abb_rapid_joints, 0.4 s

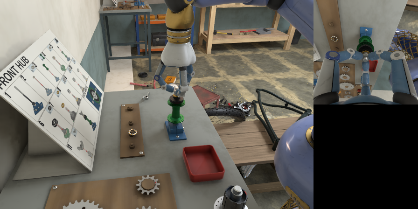R joints -79 -68 -83 109 -66 89 -133, 362 -290 139, -1 1 -100, -79 62 1, 14, tips 0 -16 132, 12 8 132, -12 7 132. Torso joints 489. Base. Camera 619 216 451, -31 -79 -53, -93 37 -1
MoveAbsJ [-79.4,-67.6,-83.2,108.6,-66.1,89.4,-132.6], vmax, fine, tool0;
g_MoveTo 13.9;
Set_thumb [0.0,-16.2,131.7];
Set_index [12.4,7.9,131.7];
Set_middle [-12.2,6.9,132.1];
Set_torso [489.0];
Set_base [0.0,0.0,0.0];

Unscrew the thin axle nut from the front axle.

MoveAbsJ [-79.4,-65.9,-84.5,108.7,-65.0,87.6,-126.2], vmax, fine, tool0;
g_MoveTo 17.3;
Set_thumb [0.0,-17.7,131.7];
Set_index [14.2,8.5,131.7];
Set_middle [-13.2,7.1,132.2];
Set_base [-0.1,0.0,0.0];
